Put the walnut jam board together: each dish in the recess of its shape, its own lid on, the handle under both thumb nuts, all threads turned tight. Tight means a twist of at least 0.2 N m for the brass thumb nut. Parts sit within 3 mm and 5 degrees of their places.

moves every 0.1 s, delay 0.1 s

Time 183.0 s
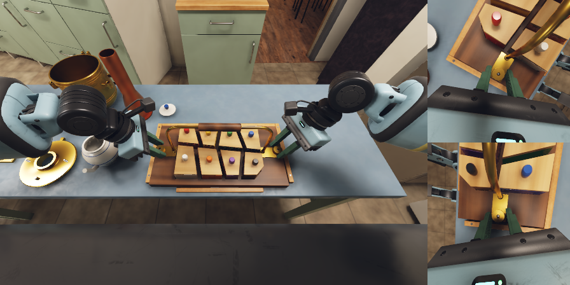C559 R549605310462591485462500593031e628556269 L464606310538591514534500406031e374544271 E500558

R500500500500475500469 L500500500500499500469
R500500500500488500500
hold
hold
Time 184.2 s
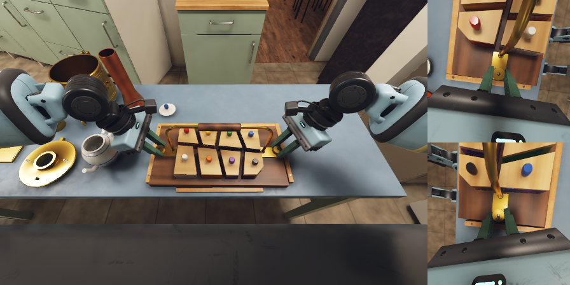C559 R549605310460591491478500598023e630555266 L464606309541591495488500401023e376543273 E500558

R499500501500517500500 L501499500500522500500
L500499500
hold
hold
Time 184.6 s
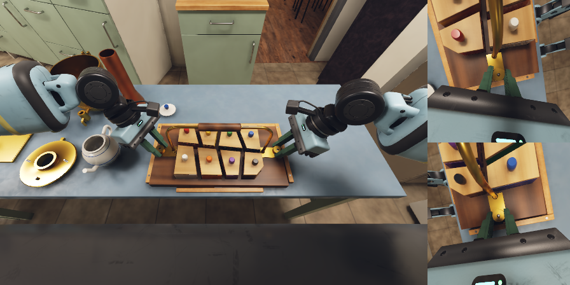C559 R549606310459591501502499600023e633555263 L464607309537591483460499409024e380543277 E500558

R499500501499513500500
R500500501499524500500
R500500501499527500500e505496494
R501500501499523500500
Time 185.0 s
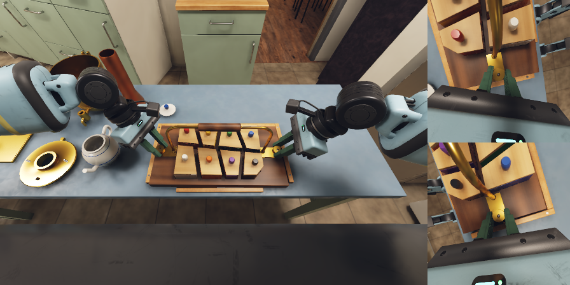C559 R549606310460591508517500598024e634555262 L464607309537591483459500409024e380543277 E500558

R500500500499515500500
hold
hold
hold
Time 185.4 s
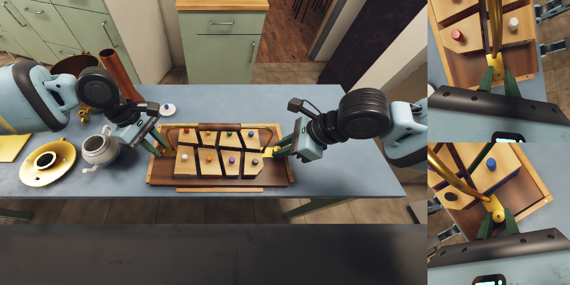C559 R549605311462591516538500592025e635554261 L464606309537591483459500409024e380543277 E500558

R500500500500501500510 L500499501501501500510
R500500500500501500508 L500499501501501500509
L499500500500501500500
R501500500
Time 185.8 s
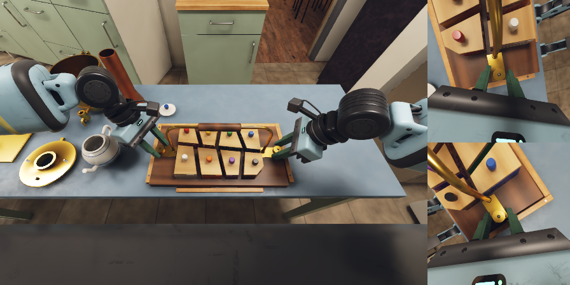C559 R549605311462591516539499592035e635554261 L464606309537591484459500409034e380543277 E500558

R501493500 L500494499
R500482500 L500482499
R501467500500500500517 L499466499500500500517e497484498
R504452500 L496452499e495477496
